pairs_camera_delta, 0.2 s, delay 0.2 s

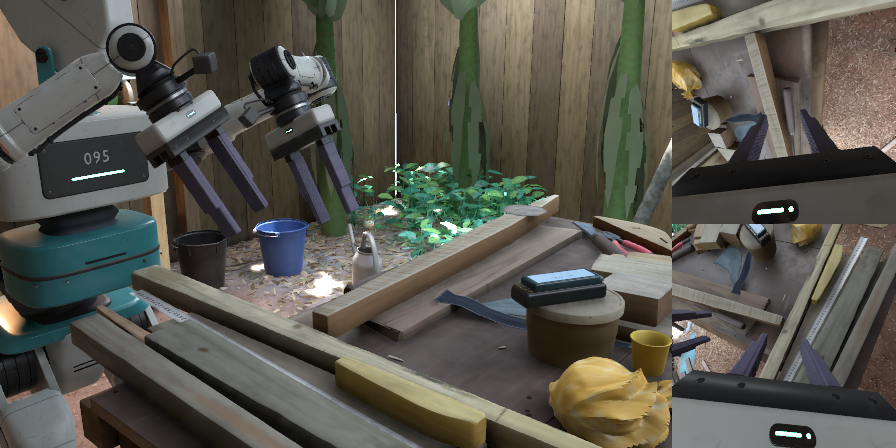R -128 -13 938, 52 82 24, -43 50 -75, 61. L 0 -22 1140, 41 91 7, -67 25 70, 60. Camera 449, -3 -96 -27

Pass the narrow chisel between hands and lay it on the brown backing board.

R: position x=+0 y=+1 z=+0 | L: position x=-1 y=-6 z=-1 rotation rx=+0.1 ry=-0.1 rz=+0.0
